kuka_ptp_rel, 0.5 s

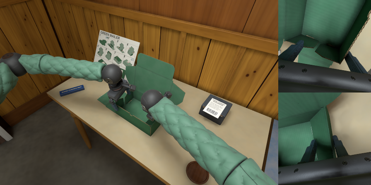R joints 107 40 -107 110 -100 68 -107, 801 -110 59, 37 7 -93, 0 -100 -8, 43. L joints 97 38 -92 107 85 -87 -17, 778 95 74, 20 1 -98, -98 -7 -20, 107. Torso joints 460. Base. Camera 361 -347 697, 57 45 -69, 60 -80 -2

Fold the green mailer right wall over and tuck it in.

R: PTP_REL {A1 -0.49, A2 -1.24, A3 -2.48, A4 0.49, A5 -5.82, A6 0.98, A7 4.10}
R: GRIP(27.3)
L: PTP_REL {A1 0.04, A2 0.00, A3 0.02, A4 -0.01, A5 0.05, A6 -0.03, A7 -0.02}
L: GRIP(106.0)
